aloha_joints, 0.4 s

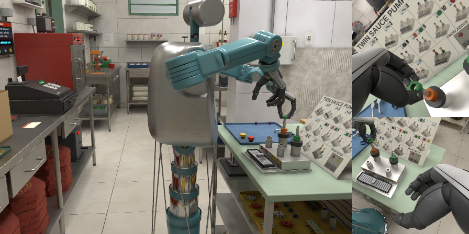R joints 96 107 -73 134 -63 77 -145, 258 -323 334, -35 43 -83, 94 13 -33, 40, tips 15 19 125, 21 74 125, 4 74 125. L joints 77 12 -82 105 38 -102 92, 458 -3 201, -1 0 -100, -99 -13 1, 18, tips 15 -30 125, 24 -62 125, 6 -63 125. Torso joints 404. Base. Camera -53 -1414 529, 1 97 -23, 100 -1 0
[1.344, 0.207, -1.427, 1.837, 0.671, -1.784, 1.601, 0.19, 0.015, -0.030, 0.125, 0.024, -0.062, 0.125, 0.006, -0.063, 0.125, 1.678, 1.872, -1.279, 2.341, -1.098, 1.343, -2.538, 0.42, 0.015, 0.019, 0.125, 0.021, 0.074, 0.125, 0.004, 0.074, 0.125, 0.404, 0.000, 0.000, 0.000]

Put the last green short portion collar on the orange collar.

[1.328, 0.209, -1.440, 1.832, 0.652, -1.769, 1.605, 0.03, 0.016, -0.040, 0.123, 0.024, -0.059, 0.124, 0.006, -0.059, 0.124, 1.678, 1.871, -1.279, 2.341, -1.098, 1.344, -2.538, 0.42, 0.015, 0.019, 0.125, 0.021, 0.074, 0.125, 0.004, 0.074, 0.124, 0.404, 0.000, 0.000, 0.000]
